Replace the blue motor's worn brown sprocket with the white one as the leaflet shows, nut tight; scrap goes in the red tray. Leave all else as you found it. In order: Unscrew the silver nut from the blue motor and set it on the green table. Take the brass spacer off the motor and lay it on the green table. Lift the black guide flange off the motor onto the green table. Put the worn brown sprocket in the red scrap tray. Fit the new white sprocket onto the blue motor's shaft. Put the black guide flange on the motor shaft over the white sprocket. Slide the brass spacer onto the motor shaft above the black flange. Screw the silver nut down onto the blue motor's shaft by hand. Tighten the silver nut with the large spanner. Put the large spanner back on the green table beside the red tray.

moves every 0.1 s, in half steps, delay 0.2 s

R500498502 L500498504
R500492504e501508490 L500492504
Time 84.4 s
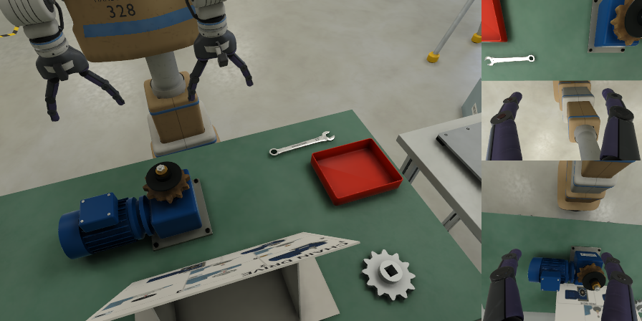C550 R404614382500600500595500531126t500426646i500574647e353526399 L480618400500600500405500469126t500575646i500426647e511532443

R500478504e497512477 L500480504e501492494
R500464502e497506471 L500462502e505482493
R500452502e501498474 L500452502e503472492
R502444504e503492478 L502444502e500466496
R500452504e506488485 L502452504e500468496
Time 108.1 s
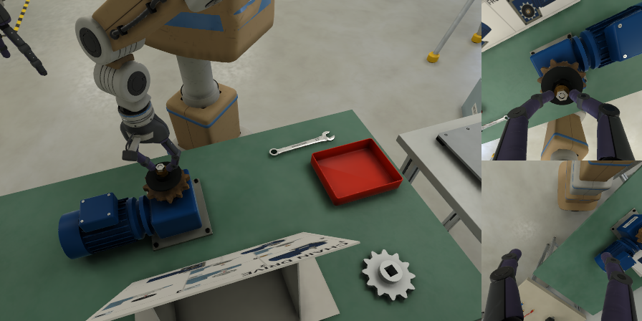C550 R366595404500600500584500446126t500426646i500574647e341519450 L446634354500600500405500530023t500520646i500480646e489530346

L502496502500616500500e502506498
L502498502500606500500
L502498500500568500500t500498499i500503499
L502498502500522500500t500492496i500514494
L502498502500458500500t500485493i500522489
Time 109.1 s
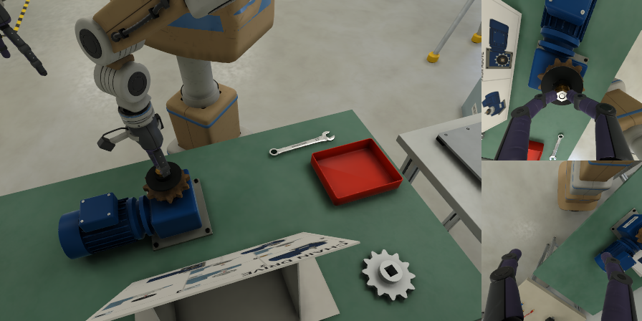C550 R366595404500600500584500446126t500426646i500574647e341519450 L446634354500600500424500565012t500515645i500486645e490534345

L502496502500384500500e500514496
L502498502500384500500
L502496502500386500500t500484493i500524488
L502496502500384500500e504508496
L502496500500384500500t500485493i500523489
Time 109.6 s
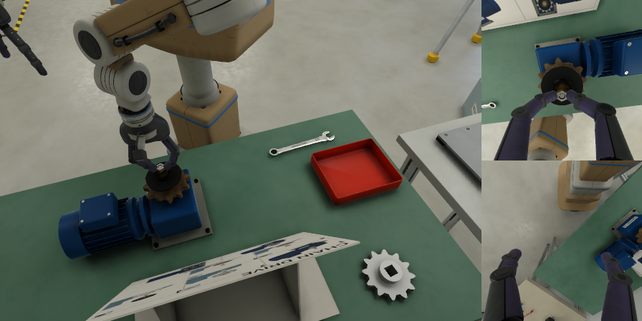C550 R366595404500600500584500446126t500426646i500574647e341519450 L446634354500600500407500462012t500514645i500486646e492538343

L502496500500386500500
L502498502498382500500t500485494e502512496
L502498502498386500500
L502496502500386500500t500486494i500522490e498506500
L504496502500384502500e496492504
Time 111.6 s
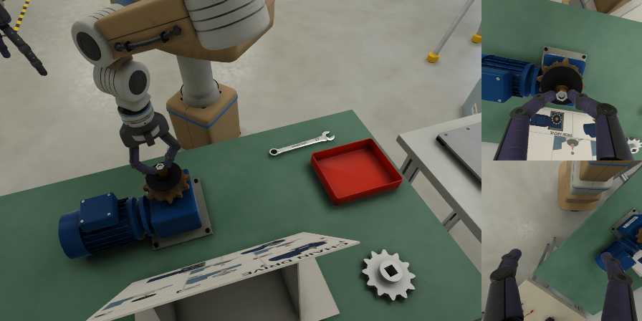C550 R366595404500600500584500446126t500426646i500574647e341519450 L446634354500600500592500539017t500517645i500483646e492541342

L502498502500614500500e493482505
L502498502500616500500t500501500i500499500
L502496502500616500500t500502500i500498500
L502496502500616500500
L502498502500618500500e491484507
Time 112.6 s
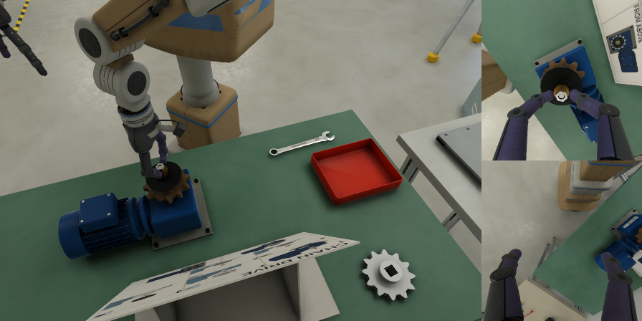C550 R366595404500600500584500446126t500426646i500574647e341519450 L446634354500600500477500403024t500520646i500480647e489531346

L502498502498618500500e498504500
L502496502498616500500
L502498502500614500500e498500500
L502498502500616500500e500504498
L502498502500616500500
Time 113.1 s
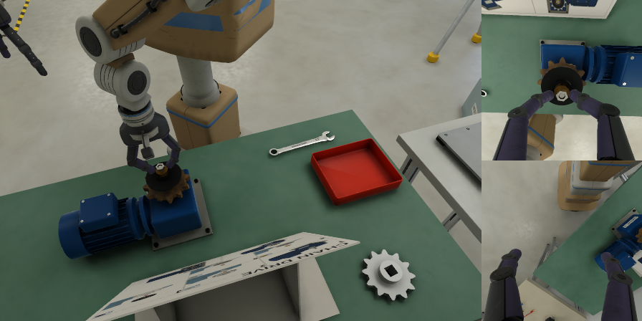C550 R366595404500600500584500446126t500426646i500574647e341519450 L446634354500600500401500486024t500520646i500480647e488530346

L502498500500614500500e498504500
L502496500500616500500t500496501i500506500
L502498502500618500500e500504498
L502498502500608500500t500496500e502508496
L502498502500570500500t500497499i500506498
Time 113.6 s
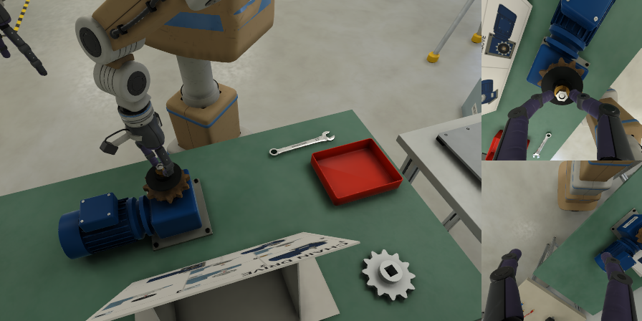C550 R366595404500600500584500446126t500426646i500574647e341519450 L446634353500600500435500576023t500520646i500480647e488530346

L502496502500526500500t500493497i500511495
Lt500490496i500516493
Li500513494
Lt500490496i500515494
hold
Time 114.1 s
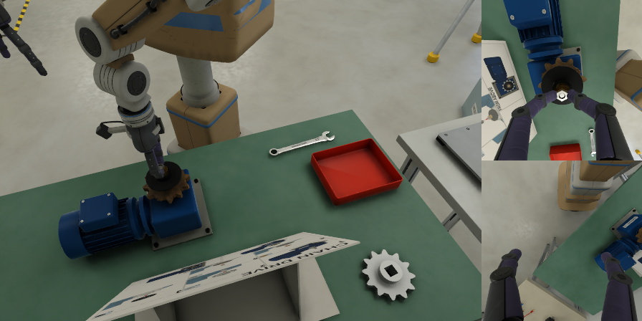C550 R366595404500600500584500446126t500426646i500574647e341519450 L446634354500600500483500599013t500515646i500486646e489530346

L502496502500492502500
L502496502500452502500
L502496502500408500500
L502496502500388500500
L502496502500386500500
L502496502500382500500i500513495
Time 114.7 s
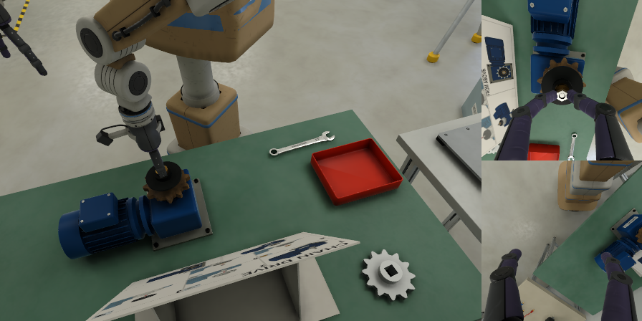C550 R367595404500600500584500446126t500426646i500574647e341519450 L446634354500600500449500586012t500515646i500487646e490532345

L502496502500384500500
L502496502500386500500e498512498
L502496502500384500500
L502498502500384500500t500491497i500512495
L502498500500384500500t500492497
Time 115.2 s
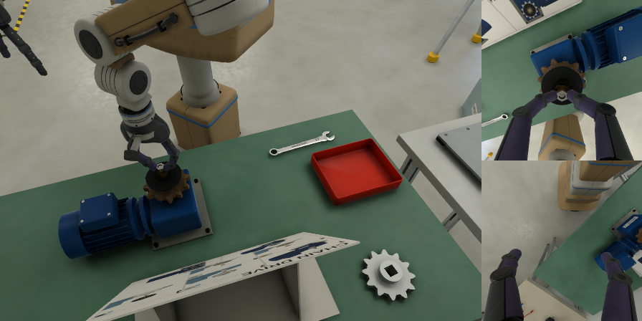C550 R366595404500600500584500446126t500426646i500574647e341519450 L446634354500600500401500483012t500515646i500486646e492538343

L502496500500384500500
L502496502500384500500i500512496e498508500
L502498502500386500500t500493497i500511496e494494503
L502496500500384500500
L502496502500384500500e498502500
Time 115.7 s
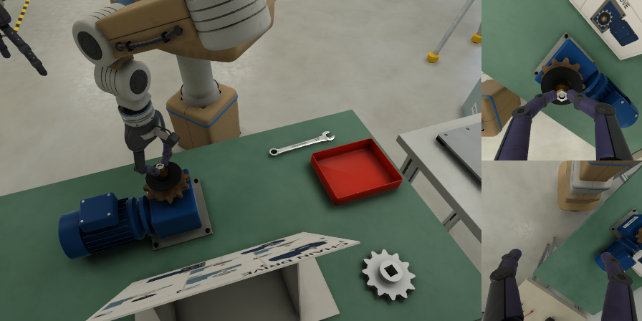C550 R366595404500600500584500446126t500426646i500574647e341519450 L446634354500600500460500408012t500515646i500486646e493541342

L504498502500386500500i500511496e496498502
L504496502500384500500t500494498
L502496502500386500500i500510496e498500500
L502498502500386500500e496494502
L504496502500384500500
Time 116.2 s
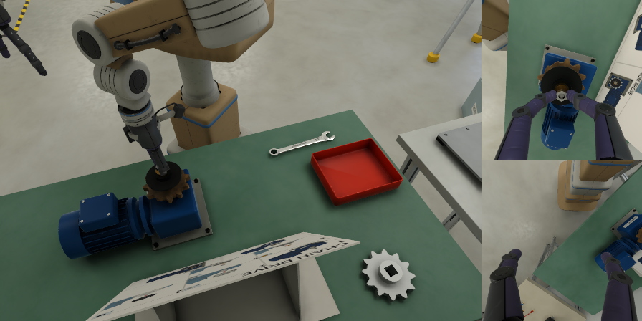C550 R366595404500600500584500446126t500426646i500574647e341519450 L446634354500600499564500423012t500515645i500486646e492541342

L504496502500382502500e498500502
L502498502500384502500e498494502
L502496502502386500500t500495498
L502496502502394500500t500496498i500507497
L502498502500430500500t500499499i500502499
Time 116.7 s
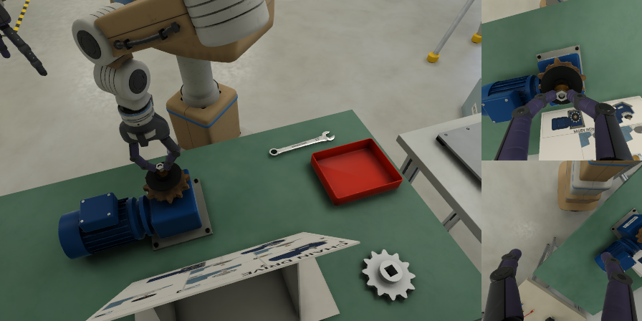C550 R366595404500600500584500446126t500426646i500574647e341519450 L446634354500600499595500532012t500515646i500486646e492541342

L502498502500478500500t500501500i500499500
L502496502500542500500t500503500i500497500e498490502
L502496502498592500500t500504500i500496500
L502498502500612500500
L502498502500614500500e496484504
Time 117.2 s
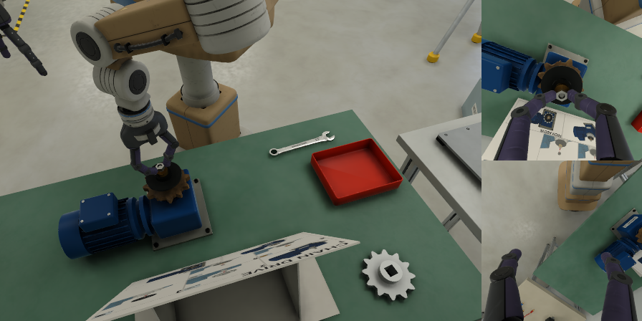C550 R367595404500600500584500446126t500426646i500574647e341519450 L446634353500600500582500557016t500517646i500484647e493541342

L502498502500614500500
L502498502500614500500i500499500
L502496502500618500500e495480505
L502496502500618500500
L502496502500618500500
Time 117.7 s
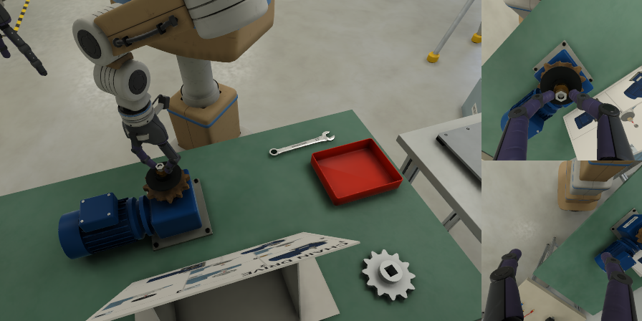C550 R366595404500600500584500446126t500426646i500574647e341519450 L446634353500600500589500454022t500520646i500481646e492537343

L500498504500614500500
L502498502500616500500t500501500e489482509
L502498502500616500500
L502496502500616500500
L502496502500616500500
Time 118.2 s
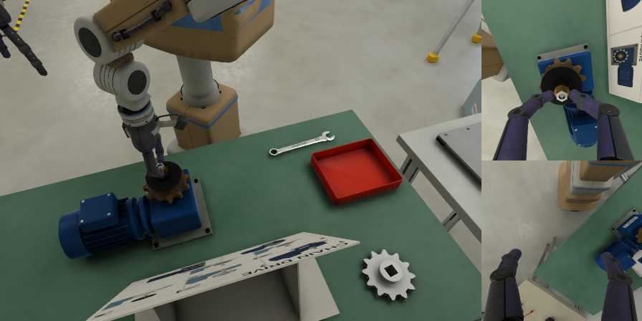C550 R366595404500600500584500446126t500426646i500574647e341519450 L446634354500600500499500400023t500520646i500480647e490532345

L502498502500616500500e496498502
L502498502500614502500
L502498500500614502500e502504498
L502496502498616500500
L502498502498616500500e494504501
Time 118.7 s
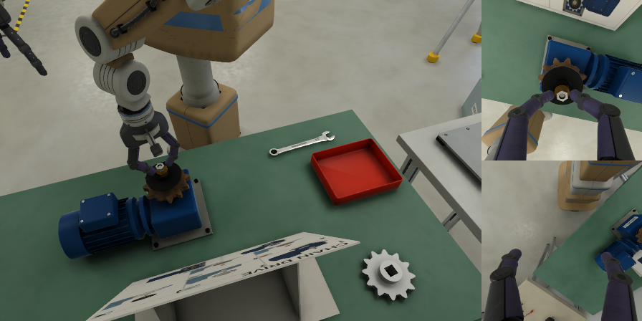C550 R366595404500600500584500446126t500426646i500574647e341519450 L446634354500600500411500455024t500521646i500480647e489530346

L502498502500614500500
L502498502500616500500e498502500
L502496502500614500500t500496500i500505500e502508496
L502498502500616500500
L502498502500608500500
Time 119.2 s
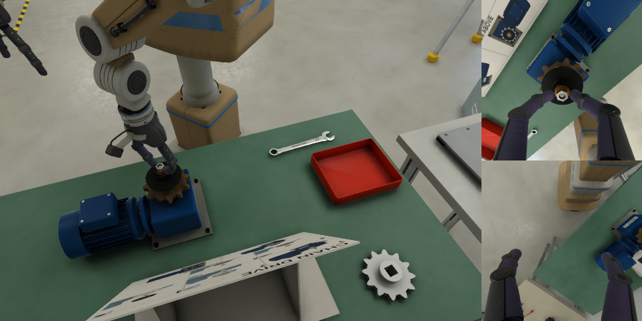C550 R366595404500600500584500446126t500426646i500574647e341519450 L446634354500600500419500559024t500521646i500480647e488530346

L502496502500572500500t500501500i500501500
L502496502500522500500t500491497i500514494
L502498502500458500500t500482493i500526487
L502498502500408500500t500478490i500532482
L502496502500390502500t500481491i500529484
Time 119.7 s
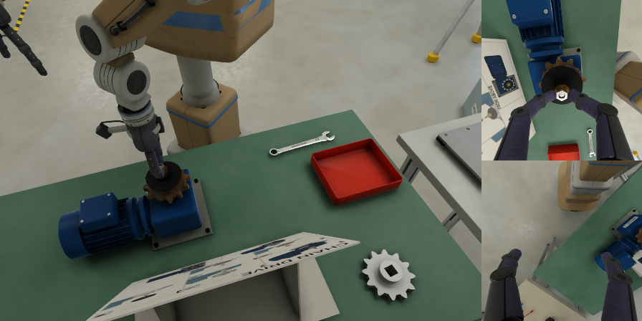C550 R366595404500600500584500446126t500426646i500574647e341519450 L446633354500600500480500598015t500517645i500485646e488529347

L502496502500386502500t500483492i500527486
L500498502500384500500t500484493i500524488e500514496
L500496502500384500500t500485493i500522489
L502496502500384500500t500486494i500521490
L502498500500384500500t500487495i500520491
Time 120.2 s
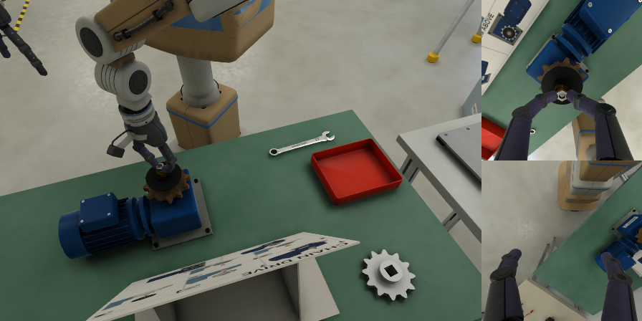C550 R367595404500600500584500446126t500426646i500574647e341519450 L446634354500600500407500538011t500515645i500487645e490533345

L502496500500382500500
L502496500500386500500t500488495
L502498500500384500500i500519492e498512498
L502498500500384500500t500489495i500518492
L502498500500384500500t500490496i500517493
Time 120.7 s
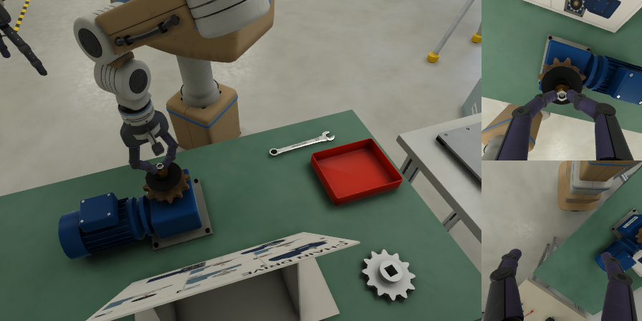C550 R366595404500600500584500446126t500426646i500574647e341519450 L446633354499600500424500435011t500515645i500487646e492538343

L504498502500382500500t500491496i500516493e498506500
L504498500500386500500e494496503
L504498502500386500500i500515494
L504498502502384500500e500498500
L504498502502386500500i500516493
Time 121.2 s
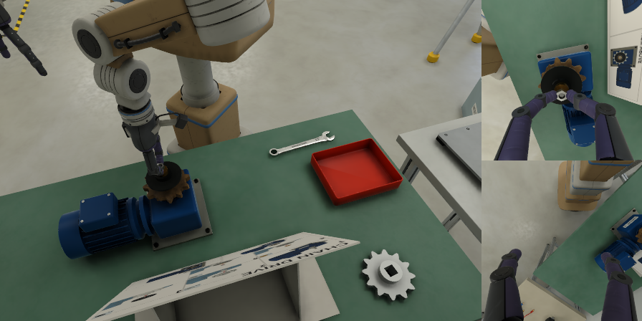C550 R366595404500600500584500446126t500426646i500574647e341519450 L445633354500600500524500403012t500514645i500486646e492540343

L504496502500386500500i500517493e498508500
L504498502500384500500t500490496e494496503
L504498502500384500500
L504496502500384500500e500508498
L502498502500384500500
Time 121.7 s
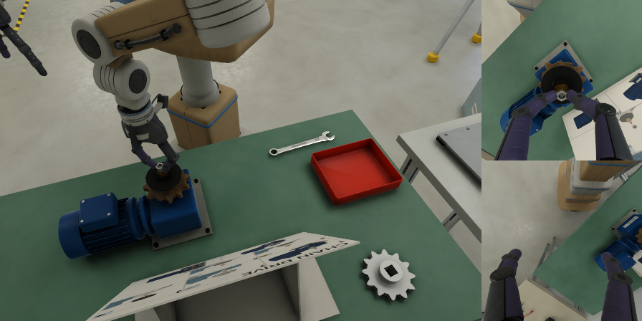C550 R366595404500600500584500446126t500426646i500574647e341519450 L446633353500600500597500477012t500514645i500486646e492540343

L502498502500394500500e496496502
L502498502500436502500
L502498502500478502500
hold
L502498502500500500500
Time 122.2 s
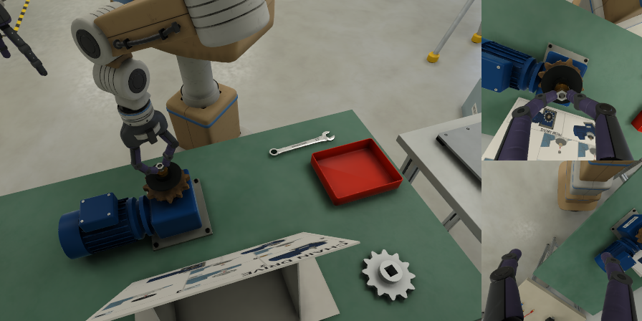C550 R367595404500600500584500446126t500426646i500574647e341519450 L446633353500600500576500565012t500515645i500486646e492540342

hold
L502494502
L502482502
L502472504500506500500
L505476509500536500500
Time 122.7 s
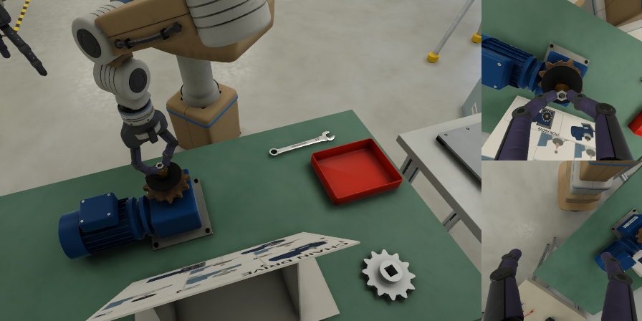C550 R366595404500600500584500446126t500426646i500574647e341519450 L446633353500600500575500567012t500515645i500486646e493540342

L511484513500570500500e502480504
L521502525500590498500e502488502
L534522540500598498500e504502498
L546542556500598500500e505520495
L553558565500596500500e503534490
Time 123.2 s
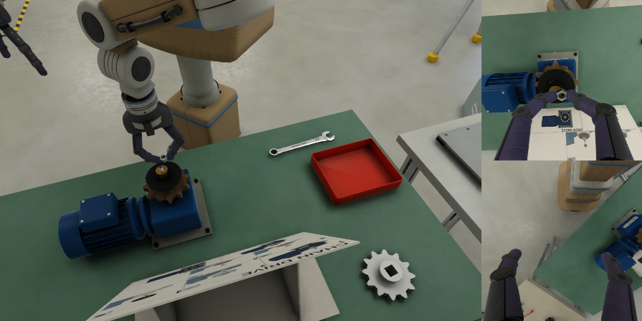C550 R366595404500600500584500446126t500426646i500574647e341519450 L449630358500600500599500517012t500515645i500486646e494536343

L553564565500596500500e491544495
L548564558500600498500e489550495
L541564549500600498500e488556497
Re500496496 L535568544500602500500e486560500
L530572538500606500500e490568503
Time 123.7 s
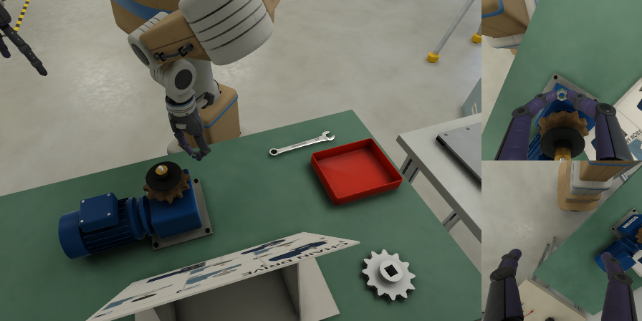C550 R367595404500600500584500446126t500426646i500574647e341519450 L462647373500600500572500430012t500515645i500486646e493545342

L525572531500604500500e505584505
L518572522500602500500e520586504
L514570516500596500500e521576509
L509556509500574500500e517556510
L504540504500550502500e521542509
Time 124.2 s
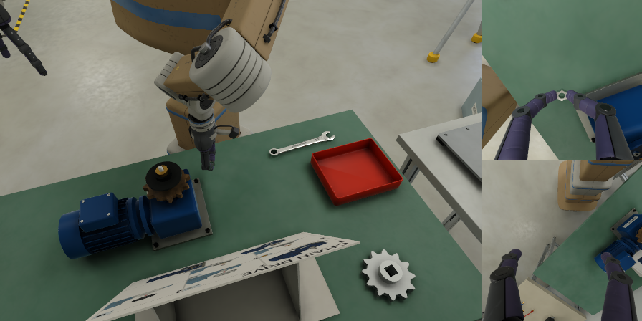C550 R366595404500600500584500446126t500426646i500574647e342518450 L469668381500600500481500402012t500515645i500486646e492566343

L502524502500526502500e518526504
L502514502
hold
hold
hold
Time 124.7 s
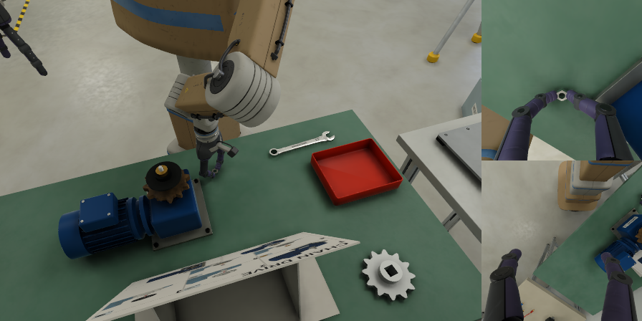C550 R367595404500600500584500446126t500426646i500574647e342518450 L470677382500600500451500413011t500515645i500487646e496577345

Lt500495498i500509497
L500502502500498500500t500501500i500501500
Lt500502500i500498500
L500498502500500500500t500501500i500499500
L502484502t500502500i500497500
L502464502t500504500i500494500
L500432500t500512500i500487500
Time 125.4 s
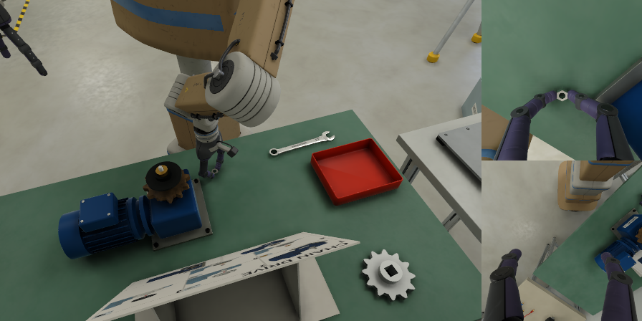C550 R366595404500600500584500446126t500426646i500574647e342519450 L470676382500600500451500413015t500517645i500485646e496577345

L498408498t500509501i500489501
L495394493i500493501
L491390489
Re500502498 L484390482e499398494
L477394475e510400499
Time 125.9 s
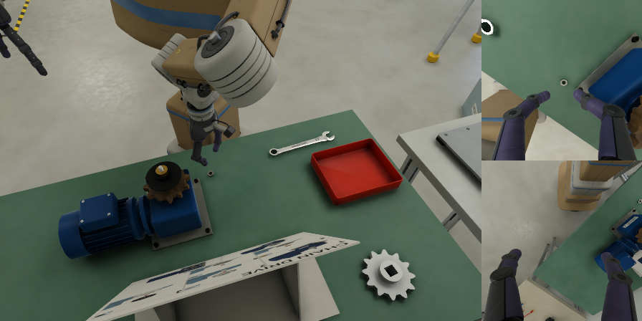C550 R366595404500600500584500446126t500426646i500574647e342518450 L469655381499600500451500413037t500527646i500473647e494563342

L466404462e520410504
L456412446e519408510
L447434435e509430513
L438452428500500500500
L440472430
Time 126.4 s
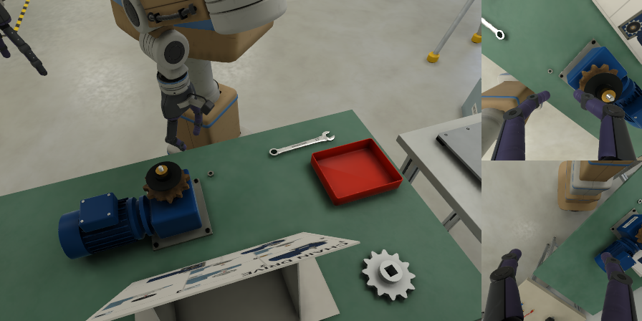C550 R367595404500600500584500446126t500426646i500574647e342519450 L459629369500600500451500413037t500527646i500473647e497536342

L449492440
L468510460
L486520482
L498520496
L502514502
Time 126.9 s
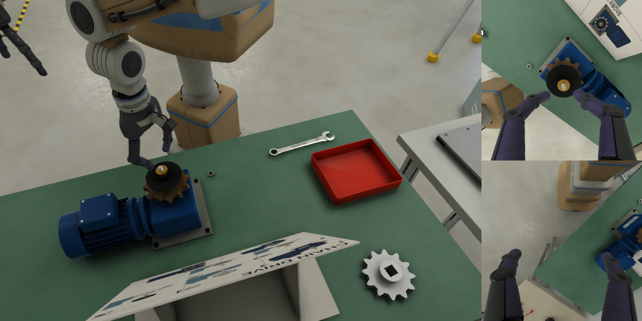C550 R366595404500600500584500446126t500426646i500574647e342519450 L446626354500600501451501413037t500527646i500473647e494533344

hold
hold
hold
L502512502
L500526502
L500530502
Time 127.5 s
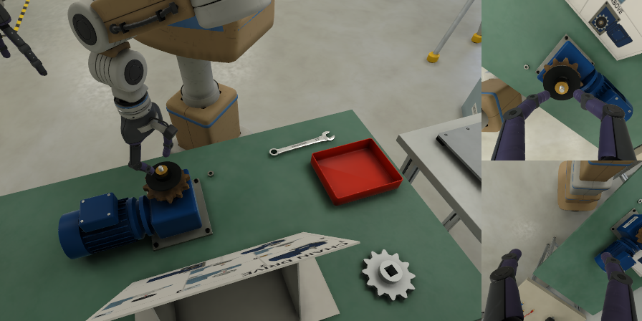C550 R366595404500600500584500446126t500426646i500574647e342519450 L446629354500600500451500413037t500527646i500473647e493535343

L502526502
L502520502
L502512504t500495500i500505500
hold
L502498502t500495500i500505500
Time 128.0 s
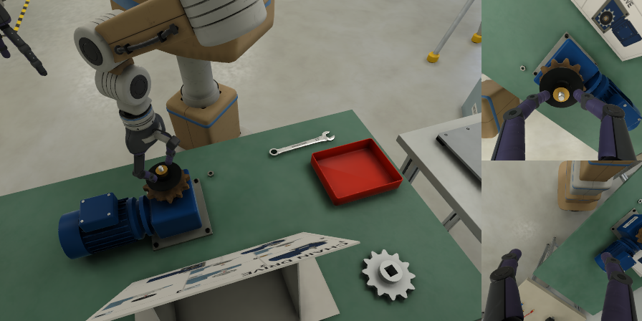C550 R366595404500600500584500446126t500426646i500574647e342519450 L445636354500600500451500413037t500527646i500473647e491540343

Lt500499500i500502500
L502494502t500494498i500509497
L502480502t500493498i500510497
L502466502
L502460502t500495499i500507498
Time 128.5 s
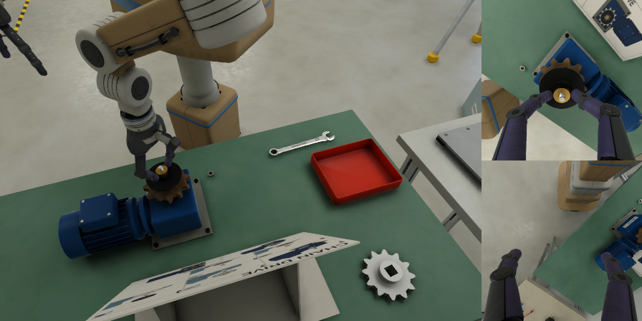C550 R366595404500600500584500446126t500426646i500574647e342519450 L446636354500600500451500413025t500521645i500480646e491541343

L504460500t500494498i500509497
L514476498t500493498i500510497e512480501
L531494490t500492498i500511497
L557514479t500491497i500512496
L580532467t500490497i500514496
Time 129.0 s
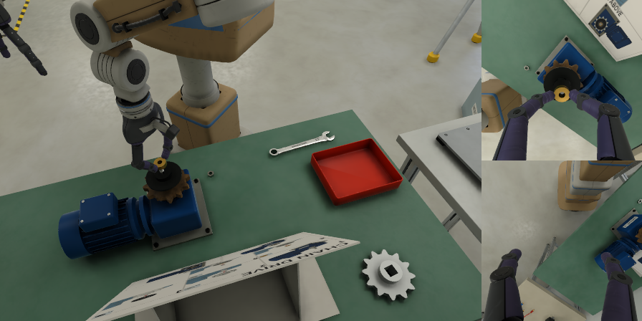C550 R366595404500600500584500446126t500426646i500574647e342519450 L447629353500600500451500413022t500520645i500482645e494535343

L591544464t500489496i500516495
L595554465t500488496i500517494
L580566469
L568582474t500510504i500487505
L549588482e530566498
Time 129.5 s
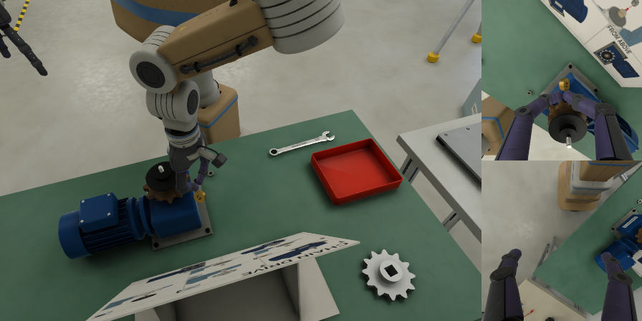C550 R367595404500600500584500446126t500426646i500574647e341519450 L469641343500600500451500413000t500509642i500495641e513541340

L525556491t500509503
L508518501
L500498504
hold
hold
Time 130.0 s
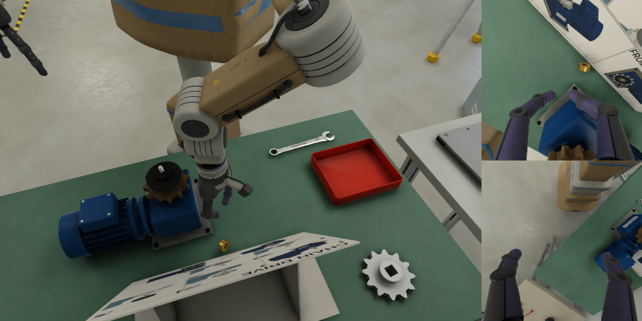C550 R367595404500600500584500446126t500426646i500574647e342519450 L478656339500600500451500413021t500519646i500482647e521553339

L500498502
hold
hold
hold
hold
